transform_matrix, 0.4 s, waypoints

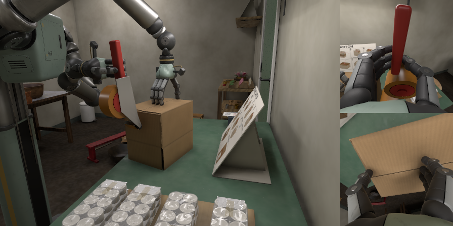R 602 -89 239, 0 -1 -100, -72 -70 1, 109, tips 0 -65 145, 23 62 147, 0 62 147, -23 63 147. L 430 -273 379, 76 -64 0, -64 -76 -3, 16, tips 0 18 145, 23 -15 146, 0 -16 146, -23 -16 147. Base. Camera 537 -1023 427, 7 96 -26, 100 -8 -3
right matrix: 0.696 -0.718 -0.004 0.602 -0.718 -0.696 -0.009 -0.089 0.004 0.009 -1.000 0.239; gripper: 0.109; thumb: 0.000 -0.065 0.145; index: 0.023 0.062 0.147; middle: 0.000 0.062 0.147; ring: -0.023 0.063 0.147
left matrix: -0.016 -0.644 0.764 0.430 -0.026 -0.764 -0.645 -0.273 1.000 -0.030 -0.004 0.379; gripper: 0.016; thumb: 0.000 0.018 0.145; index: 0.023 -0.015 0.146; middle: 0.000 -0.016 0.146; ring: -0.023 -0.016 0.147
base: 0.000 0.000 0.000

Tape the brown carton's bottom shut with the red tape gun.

right matrix: 0.697 -0.717 -0.002 0.601 -0.717 -0.697 0.004 -0.091 -0.004 -0.001 -1.000 0.233; thumb: 0.000 -0.064 0.145; middle: 0.000 0.064 0.147; ring: -0.023 0.063 0.146
left matrix: -0.013 -0.633 0.774 0.432 -0.028 -0.774 -0.633 -0.271 1.000 -0.030 -0.007 0.375; gripper: 0.002; thumb: 0.000 -0.006 0.133; index: 0.023 -0.001 0.140; middle: 0.000 -0.002 0.140; ring: -0.023 -0.004 0.142
